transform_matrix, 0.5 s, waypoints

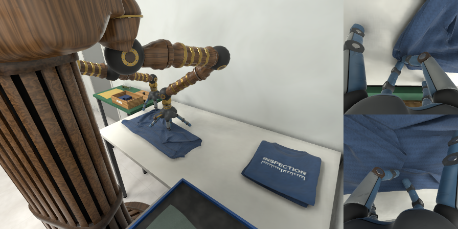R 576 -182 24, 14 3 -99, 97 20 14, 20, tips 0 -19 179, 145 0 159, 0 21 179, -146 0 157. L 870 50 18, 1 0 -100, -94 -33 -1, 0, tips 0 18 177, 124 0 174, -1 -1 178, -122 0 174. Base. Camera -422 -579 694, 83 31 -47, 31 -95 -8
right matrix: -0.202 0.969 0.140 0.576 0.979 0.201 0.026 -0.182 -0.003 0.143 -0.990 0.024; gripper: 0.020; thumb: 0.000 -0.019 0.179; index: 0.145 0.000 0.159; middle: 0.000 0.021 0.179; ring: -0.146 0.000 0.157
left matrix: 0.333 -0.943 0.009 0.870 -0.943 -0.333 0.003 0.050 0.000 -0.009 -1.000 0.018; gripper: 0.000; thumb: 0.000 0.018 0.177; index: 0.124 0.000 0.174; middle: -0.001 -0.001 0.178; ring: -0.122 0.000 0.174
base: 0.000 0.000 0.000

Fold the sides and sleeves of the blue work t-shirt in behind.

right matrix: -0.202 0.969 0.142 0.577 0.979 0.201 0.026 -0.182 -0.003 0.144 -0.990 0.023; gripper: 0.022; thumb: 0.000 -0.020 0.179; index: 0.147 0.000 0.157; middle: 0.000 0.021 0.180
left matrix: 0.314 -0.949 0.017 0.868 -0.949 -0.314 0.005 0.050 0.001 -0.018 -1.000 0.024; thumb: 0.000 -0.001 0.165; index: 0.122 0.000 0.175; middle: 0.000 0.029 0.153; ring: -0.116 0.000 0.177
